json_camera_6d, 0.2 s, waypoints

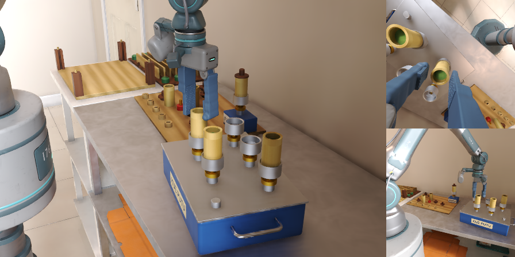R -4 -44 946, 1 90 44, -72 -30 63, 47. Base. Camera 572, -1 -90 -43
{"arm": {"position": [-0.004, -0.044, 0.946], "rotation": [-0.694, 0.321, -0.645, -0.720, -0.298, 0.627], "gripper": 0.047}, "base": [0.000, 0.000, 0.000]}

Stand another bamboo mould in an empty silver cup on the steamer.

{"arm": {"position": [-0.004, -0.068, 0.950], "rotation": [-0.693, 0.322, -0.645, -0.720, -0.298, 0.626], "gripper": 0.047}, "base": [0.000, 0.000, 0.000]}
